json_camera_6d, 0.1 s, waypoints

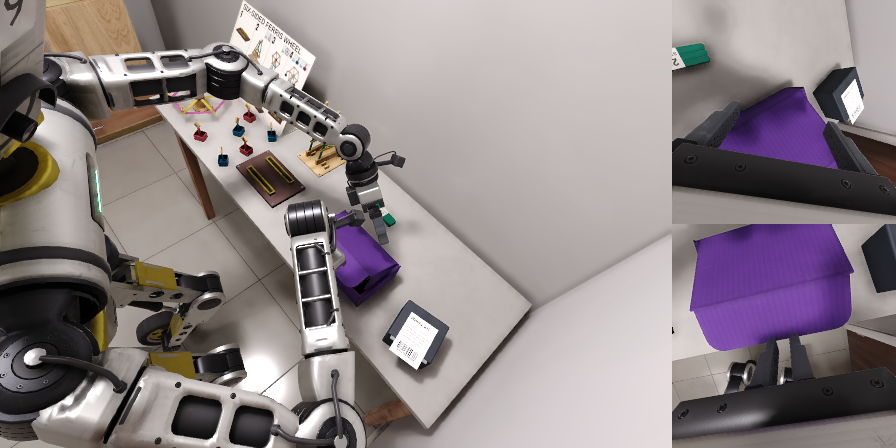R -28 81 721, 8 41 91, 65 67 -35, 16. L 99 4 799, 31 82 48, 7 49 -87, 105. Base. Camera 783, 11 -54 -83
{"right": {"position": [-0.028, 0.081, 0.721], "rotation": [0.757, -0.618, 0.213, 0.649, 0.673, -0.355], "gripper": 0.016}, "left": {"position": [0.099, 0.004, 0.799], "rotation": [0.948, -0.304, -0.090, 0.074, 0.487, -0.871], "gripper": 0.105}, "base": [0.000, 0.000, 0.000]}

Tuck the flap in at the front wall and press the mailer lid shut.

{"right": {"position": [-0.028, 0.082, 0.721], "rotation": [0.757, -0.618, 0.214, 0.649, 0.673, -0.355], "gripper": 0.016}, "left": {"position": [0.087, 0.036, 0.819], "rotation": [0.956, -0.273, -0.107, 0.036, 0.474, -0.880], "gripper": 0.105}, "base": [0.000, 0.000, -0.001]}
